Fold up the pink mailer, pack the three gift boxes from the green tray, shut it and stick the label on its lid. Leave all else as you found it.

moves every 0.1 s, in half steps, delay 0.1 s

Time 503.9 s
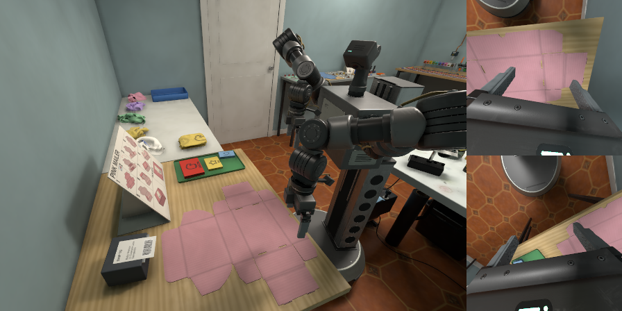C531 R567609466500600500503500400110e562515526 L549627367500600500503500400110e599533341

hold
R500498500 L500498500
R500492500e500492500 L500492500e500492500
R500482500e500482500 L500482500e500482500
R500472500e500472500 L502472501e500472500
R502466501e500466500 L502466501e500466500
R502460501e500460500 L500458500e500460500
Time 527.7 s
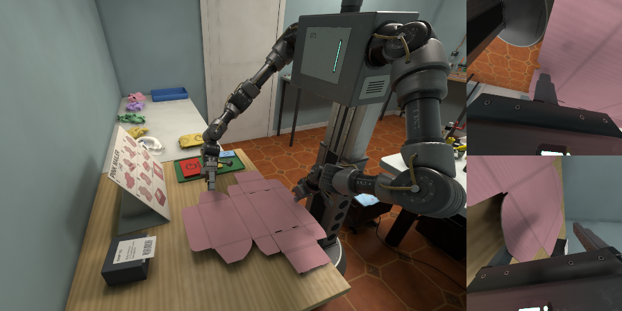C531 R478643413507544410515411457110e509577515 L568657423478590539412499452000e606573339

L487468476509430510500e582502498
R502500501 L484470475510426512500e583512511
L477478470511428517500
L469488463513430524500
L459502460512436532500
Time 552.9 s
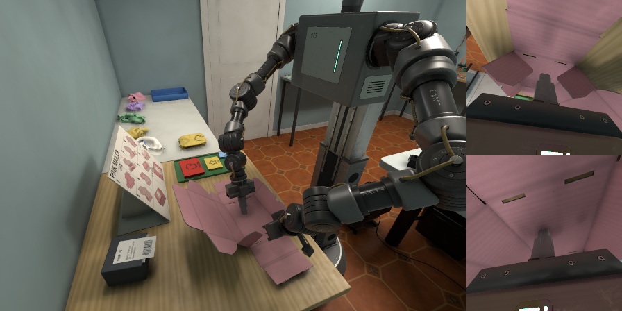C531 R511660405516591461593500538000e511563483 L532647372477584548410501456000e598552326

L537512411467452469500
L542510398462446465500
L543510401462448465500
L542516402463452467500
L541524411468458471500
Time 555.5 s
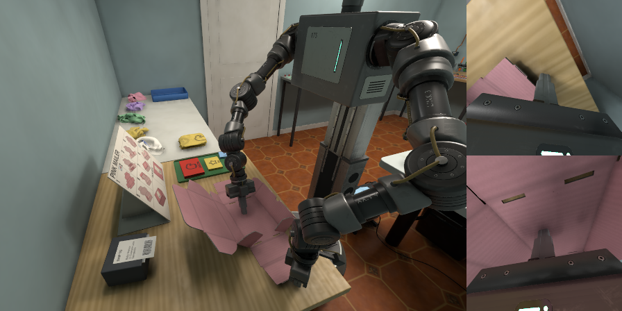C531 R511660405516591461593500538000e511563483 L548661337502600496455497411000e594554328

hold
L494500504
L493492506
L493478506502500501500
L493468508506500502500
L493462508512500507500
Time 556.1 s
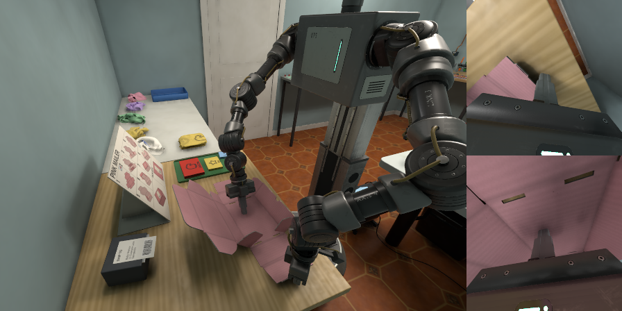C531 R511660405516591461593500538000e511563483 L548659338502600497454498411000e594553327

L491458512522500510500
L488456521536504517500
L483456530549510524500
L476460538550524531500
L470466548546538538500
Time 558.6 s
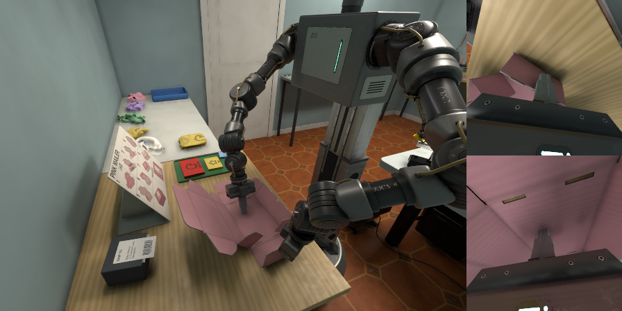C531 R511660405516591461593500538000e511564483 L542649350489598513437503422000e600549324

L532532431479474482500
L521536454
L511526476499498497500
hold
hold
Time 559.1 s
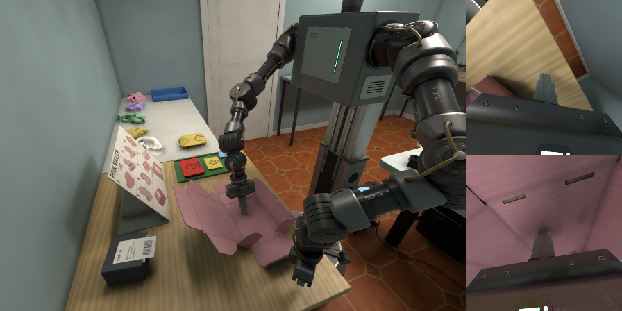C531 R511660405516591461593500538000e511564483 L549656334501600497455498411000e596550325

hold
hold
L498510499
L498520499
L497526501
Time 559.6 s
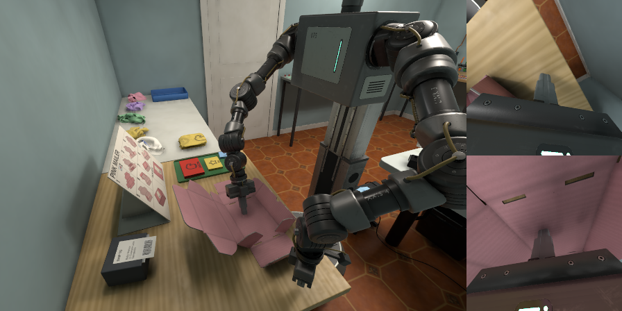C531 R511660405516591461593500538000e512564483 L549656334501600497455498411000e596551326

L496528501
L497522501
L497514503
L496508505
L494508511
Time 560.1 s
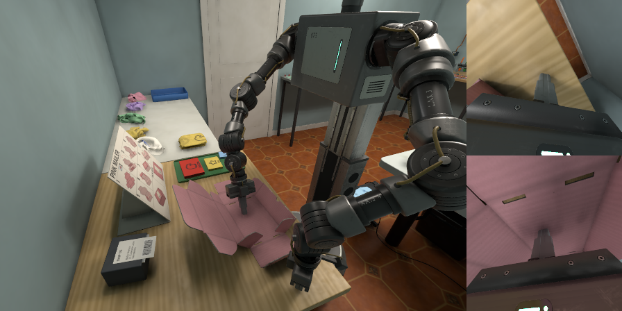C531 R511660405516591461593500538000e512564483 L549661335502600497455498411000e595553328

L491508514
L489508517
L489508517
hold
hold
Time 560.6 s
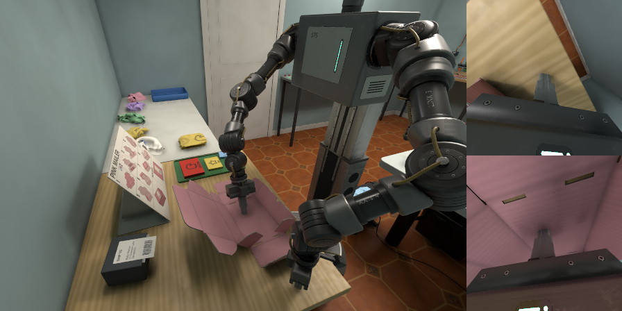C531 R511660405516591461593500538000e512564483 L548661336502600496455498411000e594554328

hold
L494500511
L492492510
L494480504
L497468503504500501500
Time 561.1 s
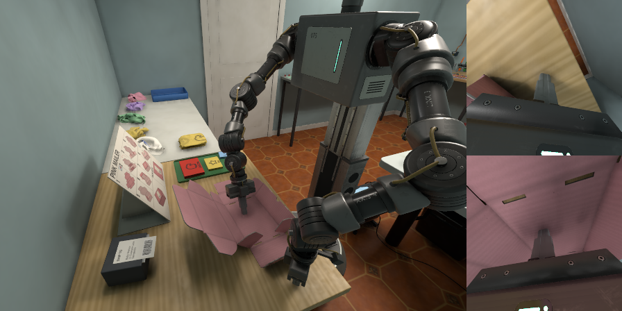C531 R511660405516590461593500538000e511564483 L547660338502600497454498411000e593554328

L495462507511500506500
L494458511522500510500
L490456522536504517500
L483456530549510524500
L477460539550524531500
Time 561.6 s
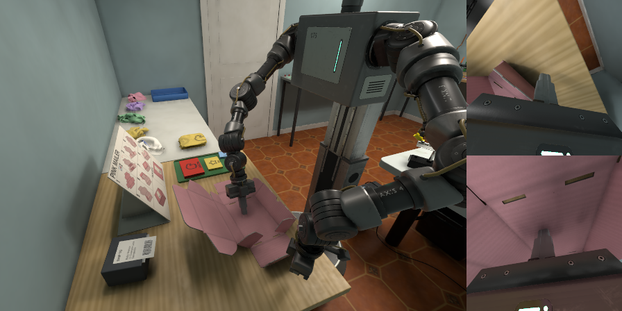C531 R511660405516590461593500538000e512564483 L546649342492598516452511413000e600548323

L470464547546538538500
L465478560534546540500
L462490569522550540500e487510506
L464506574510548538500
L468522576501542532500
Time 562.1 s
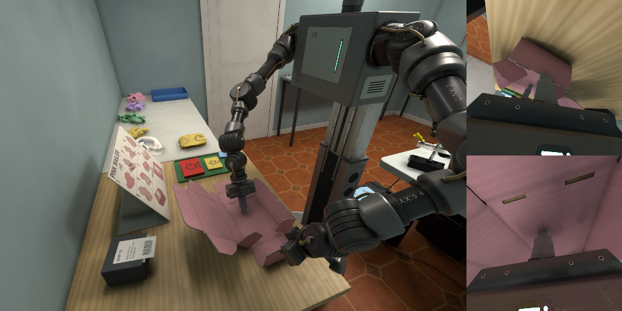C531 R511660405516591461593501538000e512564483 L538642356476582552420513442000e605547322

L473528569492530521500
L479526558488518509500
L482516543491508501500
L486510531492502497500
L492504516
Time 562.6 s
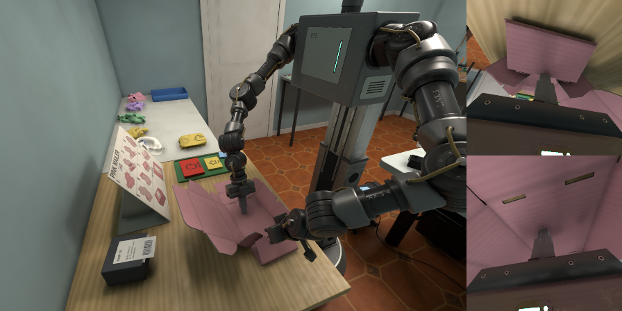C531 R511660405516591461593500538000e511564483 L532646371476582552409500458000e599552326

hold
hold
L499488496
L501472492501498498530
L505460485502490494500
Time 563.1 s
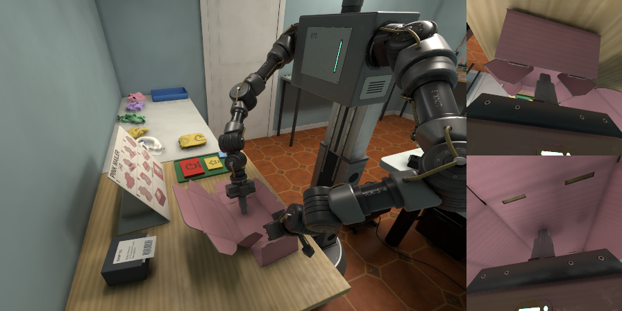C531 R511660405516591461593500538000e511564483 L532644372477583551409500458000e598553326

L509458476504478489500
L514466467506462477500
L516480461508448467500
L516488461509440463500
L517492459509438463516
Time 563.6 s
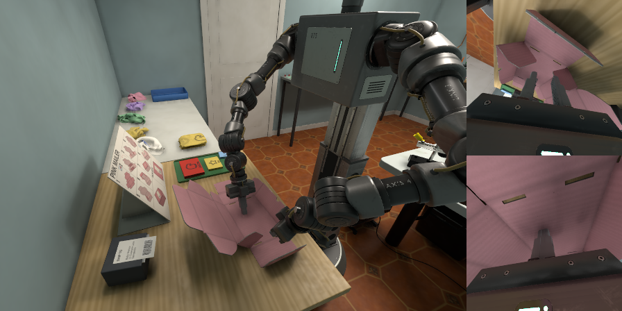C531 R511660405516591461593500538000e511564483 L535636365477585547428518433030e604547322

L517494459510434465500e521484490
L516498457512434468500
L513506458512432473500
L511512457511430476500
L511516457509430480500
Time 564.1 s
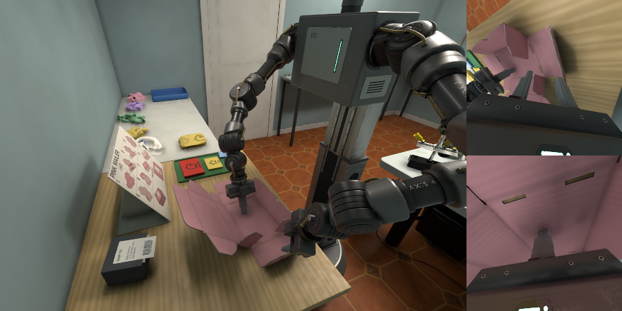C531 R511660405516591461593500538000e511564483 L540635354475587542486539409046e610544320

L511518457509432482500
L509516465507442486500
L503512474506458489500
L501508485504478495500
L499504496501492498500
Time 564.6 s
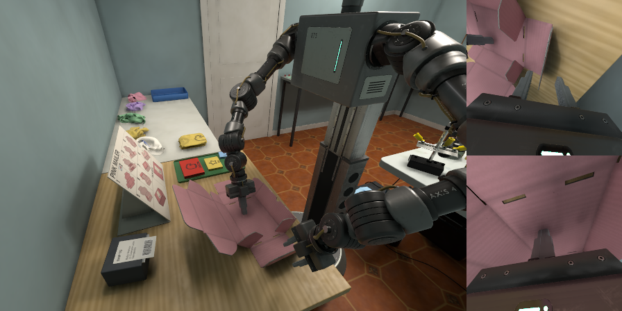C531 R511660405516591461593500538000e511564483 L542639346468589533536544418046e617545320

hold
L498500499
hold
hold
L497512503498500499470
L494524511496500499500
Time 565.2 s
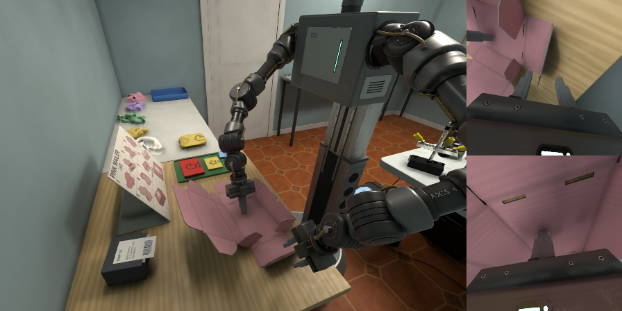C531 R511660405516591461593500538000e511564483 L542639346468589532538544418046e617545320

L491540520494500498500
L487548523492500497472
L490548522492500497500
L491542520494500498500
L492546521
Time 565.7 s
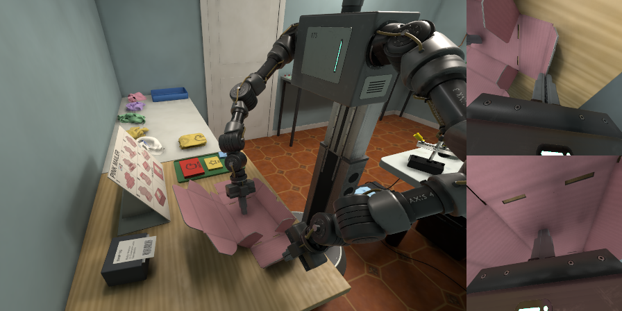C531 R511660405516591461593501538000e512564483 L540647349469591527539538416002e614551323

L492546523
R502512501 L492544521
L493536519
L492522521
L491504524500502496500
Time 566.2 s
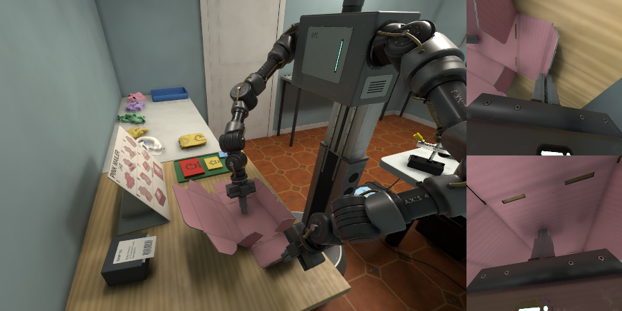C531 R512660405515591460593501538000e511564483 L540649350468591525539537416002e613552324

R500512500 L486482533498502495500e482492498
R500512500 L482460543496500494500
L478450549492500493500
L476452553484502490500
R506512496 L472462558481502489500
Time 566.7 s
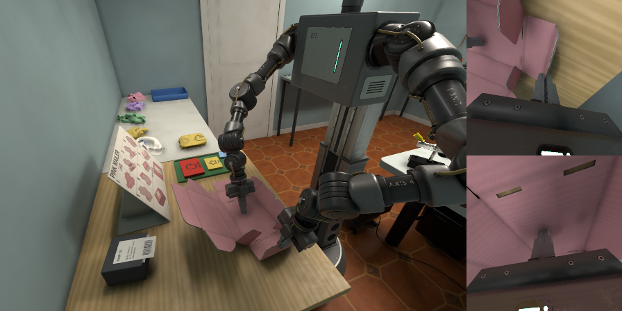C531 R511660406516591461593500538000e511564484 L537641357474596515541525412003e608550323

L471472562478500490500
L469482567476500489500e389514543
L467490567475502487500e370504553
R505512498 L471494556478502490500e379490552
L476498542485500495500e410484544
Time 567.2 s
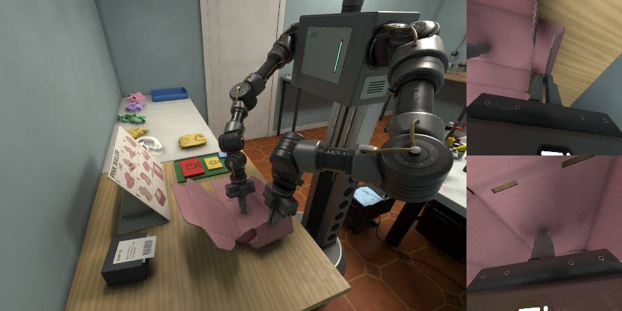C531 R511660405515591461593500538000e511563483 L531634371486598489542496409008e581552332

L485502524
L491504514504500501500
L496506505506500502500
hold
hold
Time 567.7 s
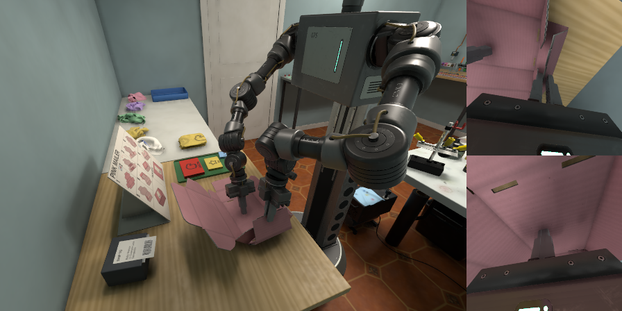C531 R511660405515591461593501538000e511563484 L529633374489598483542489410009e568550338

L496500505
L497494503e504486489
L497488501506498502500e498476487
L499484502e498476489
L498484506506496502500e496478492
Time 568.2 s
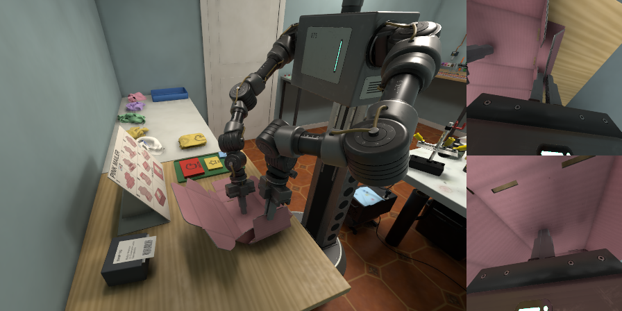C531 R511660405515591461593500538000e511564484 L529631374489598483542489410007e567547338

L496488511e493480495
L491494520506498502500e486486503
L489498526e483490506
L489502526506500502500e485492507
L491504518e490492505
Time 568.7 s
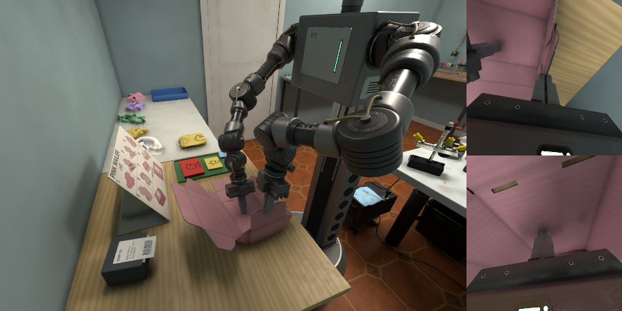C531 R511660405515591461593500538000e511564484 L527627378488598484544491410002e563542338

L497504509e495494502
hold
hold
L499502497500500500500
hold
hold
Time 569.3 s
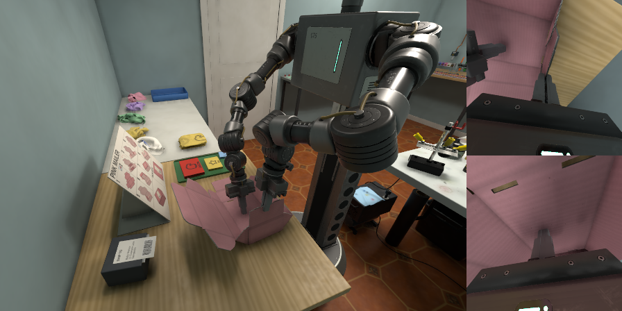C531 R511660405516591461593500538000e511564484 L527627380488598485544491410002e560540340

hold
L498502499502500501533
hold
hold
hold
hold
